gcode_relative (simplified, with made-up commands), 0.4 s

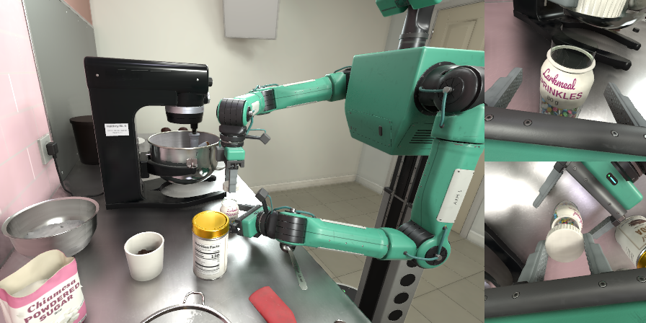R 611 113 152, 1 -1 -100, -12 99 -1, 47. L 612 111 50, 70 -68 -21, -69 -72 0, 110. Camera 673 760 454, -14 -93 -33, -99 12 5

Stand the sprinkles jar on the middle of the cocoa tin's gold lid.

T1 G91 G1 X-0.4 Y-0.4 Z0.2 A0.1 B0.1 C26.3 S36.9
T2 G91 G1 X-0.7 Y-0.3 Z0.6 A0.0 B0.0 C0.0 S69.9
